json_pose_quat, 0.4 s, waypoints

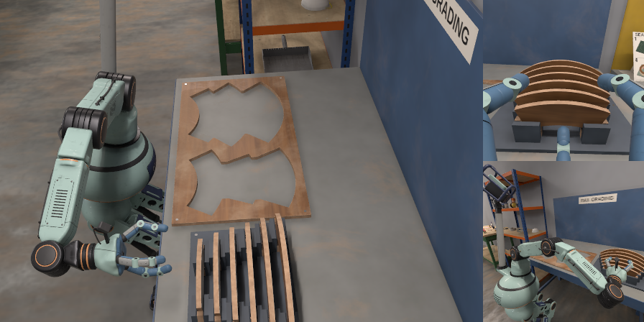R 159 -676 167, 100 0 0, 0 -89 -46, 92, tips 0 -54 146, 46 27 147, -47 27 147. Base. Camera 353 -1494 1115, 0 76 -65, 100 -4 -5
{"arm": {"position": [0.159, -0.676, 0.167], "rotation": [0.166, -0.688, 0.168, -0.686], "gripper": 0.092, "thumb": [0.000, -0.054, 0.146], "index": [0.046, 0.027, 0.147], "middle": [-0.047, 0.027, 0.147]}, "base": [0.000, 0.000, 0.000]}

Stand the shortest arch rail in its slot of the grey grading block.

{"done": true}
